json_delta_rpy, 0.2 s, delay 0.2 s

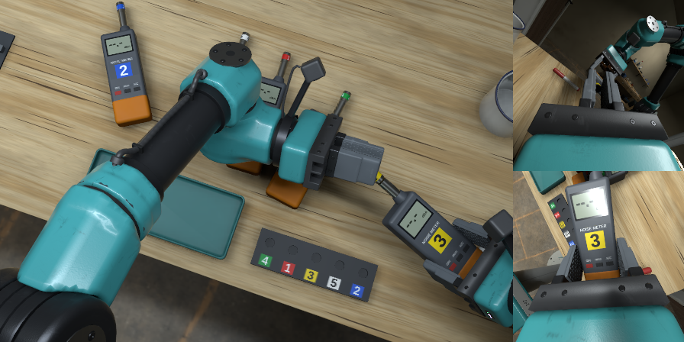R 579 -227 147, 37 60 -71, 85 -52 -1, 55. L 671 -109 184, -21 -97 15, -74 25 62, 12. Camera 491 11 920, 21 2 -98, 11 -99 0

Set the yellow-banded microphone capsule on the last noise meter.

{"right": {"position": {"x": -0.1, "y": 0.0, "z": 0.0}, "grip": 0.48}, "left": {"position": {"x": -0.1, "y": 0.0, "z": 0.0}, "grip": 0.29}}
